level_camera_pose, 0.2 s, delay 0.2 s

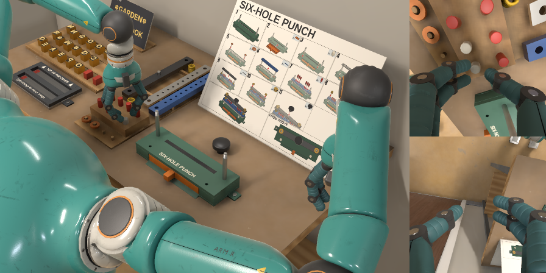R 230 696 665, 0 100 0, -86 0 51, 40, tips 0 -29 146, 12 28 146, -12 28 146. L -189 847 1120, 0 100 0, 93 0 37, 17, tips 0 18 145, 12 -17 146, -12 -17 147. Base. Camera 909, 0 64 77, 100 -1 0
R557674416500600500414500551040t500500500i500500500m500500500 L453712530500600500593500537017t500500500i500500500m500500500 B500500500

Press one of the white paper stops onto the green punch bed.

R558674416500600500414500551040 L453715530500600500593500537018i500499500m500499500
